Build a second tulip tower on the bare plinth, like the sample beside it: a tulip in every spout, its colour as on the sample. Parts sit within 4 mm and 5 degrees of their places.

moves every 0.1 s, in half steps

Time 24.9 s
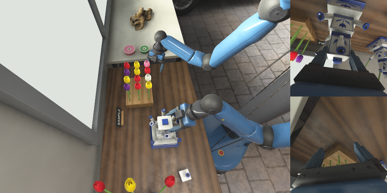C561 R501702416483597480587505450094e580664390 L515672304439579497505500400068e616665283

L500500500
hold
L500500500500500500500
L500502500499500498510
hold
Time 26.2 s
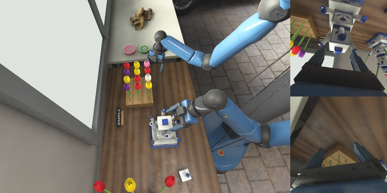C561 R501702416483597480587505450094e580664390 L515662304438579497505500400078e612663284

L521482460503496501500
L532494438503496501500
L540502420503494501490
L543510412503492503500
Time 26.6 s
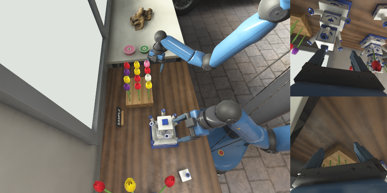C561 R501702416483597480587505450094e580664390 L522661289438578496509502400078e618665279

L542520411501492504500
L537532413501492502500
L529544416499490503500
L522558423499490503500
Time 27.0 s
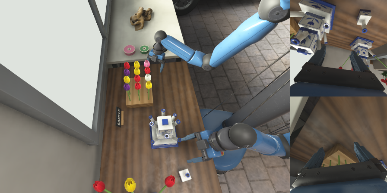C561 R501702416483597480587505450094e580664390 L530669270436577492515503401078e632668274

L516570430496490501500
L511578434496490501500
L508582439497490503500
L509582445497492503500
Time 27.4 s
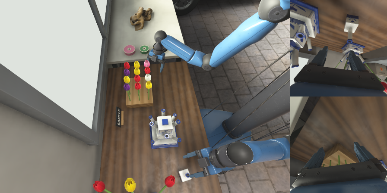C561 R501702416483597480587505450094e580664390 L533686256436576487522502403068e644669273

L510580449495494504500
L508568460496494501500
L506550476498496501500
L502526489
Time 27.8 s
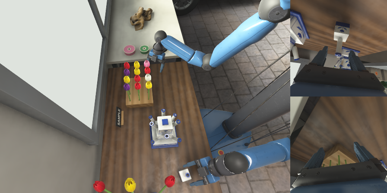C561 R501702416483597480587505450094e580664390 L534700248436575483525500403068e649669275

hold
hold
hold
L499522503500498500500
L499544503
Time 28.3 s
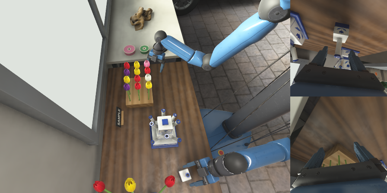C561 R501702416483597480587505450094e580664390 L534702249436574483526500403068e650669275

L501552502
L500548500
L500544500
L502538499
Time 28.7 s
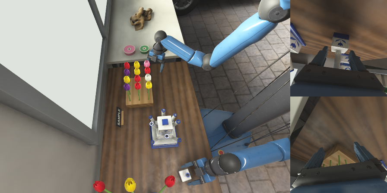C561 R501702416483597480587505450094e580664390 L534713249436574483526500403068e650669275

L503522501
hold
L500500500
L500500500500500500460
L500500500500500500460
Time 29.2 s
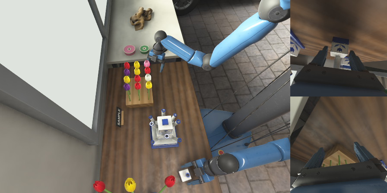C561 R501702416483597480587505450094e580664390 L534716249436574482526500403068e650669275

L500500500500500500460
hold
L500498500500500500460
L500498500500500500490
L500498500500500500490
L500498500500500500490
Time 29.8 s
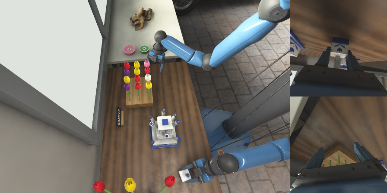C561 R501702416483597480587505450094e580664390 L534716249436575483526500403050e650669275

hold
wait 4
L500478500
L501456502
L495440510
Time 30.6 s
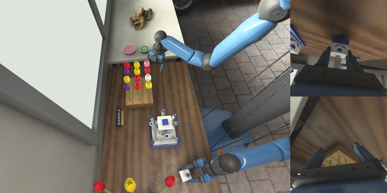C561 R501702416483597480587505450094e580664390 L534711249436575483526500403050e650669275

L491428521501502502500
L486414531
L483404539501504502500
L483398539499506503500
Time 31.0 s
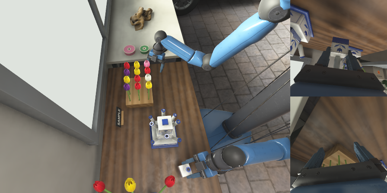C561 R501702416483597480587505450094e580664390 L531693255435574484525501403050e647669274

L484400536501508504500
L482400537501508504500
L480400542501508504500
L478404547501508502500
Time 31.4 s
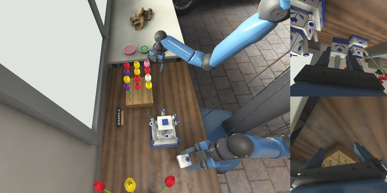C561 R501702416483597480587505450094e580664390 L527671264432573488519502402050e636669273

L476412554501508502500
L472424567501510502500
L468436579500510500500
L464450589499508498500
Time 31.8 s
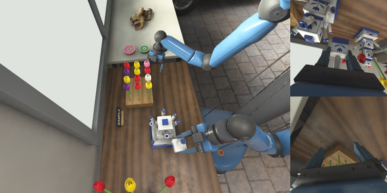C561 R501702416483597480587505450094e580664390 L521654278431572493512502401050e620666276

L462466594499508498500
L463482594499508496500
L468492588499508496500
L477504567
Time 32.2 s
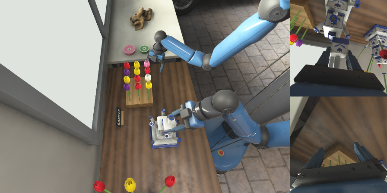C561 R501702416483597480587505450094e580664390 L513649298433574496507500400050e607661284

L484510543500504500500
L493508520500502500500
hold
hold
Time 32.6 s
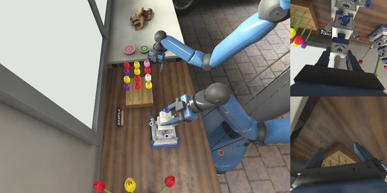C561 R501702416483597480587505450094e580664390 L511651304433574496505500400050e606660286

hold
hold
hold
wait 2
L501506497
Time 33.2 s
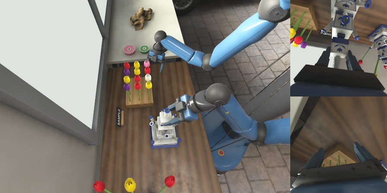C561 R501702416483597480587505450094e580664390 L511651304433574496505500400050e606660286

L501512497501500497500
L502516499
L500514500
L500514500
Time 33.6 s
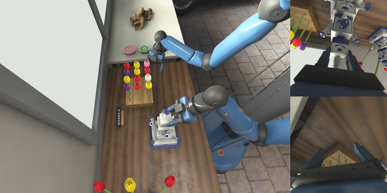C561 R501702416483597480587505450094e580664390 L511655304434575497505500400050e607661286

L500514500
L503516501
L503514501
L502508499
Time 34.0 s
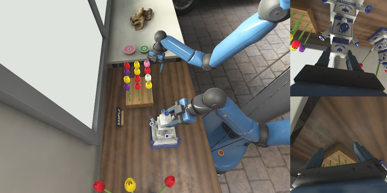C561 R501702416483597480587505450094e580664390 L511658304434575497505500400050e610662285

hold
hold
L500502500499500498518
hold
hold
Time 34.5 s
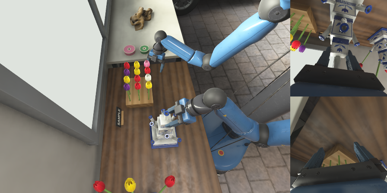C561 R501702416483597480587505450094e580664390 L511658304434575497505500400050e610662285

hold
hold
hold
hold
hold
